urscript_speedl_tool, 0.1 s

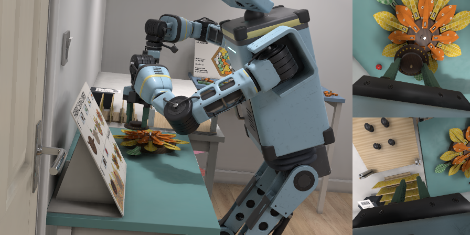R -62 385 2326, 0 100 0, 7 0 -100, 28. L -88 489 1988, 0 100 0, 85 0 -52, 55. Base. Camera 587, 2 22 97, 99 -11 0

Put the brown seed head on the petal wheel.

speedl(in_tool([0.000, 0.000, 0.000, 0.00, 0.00, 0.00]), a=5) # right
rq_move(189) # right
speedl(in_tool([0.182, 0.100, 0.021, 0.07, -0.02, -0.89]), a=5) # left
rq_move(151) # left
set_base([0.000, 0.000, 0.00])
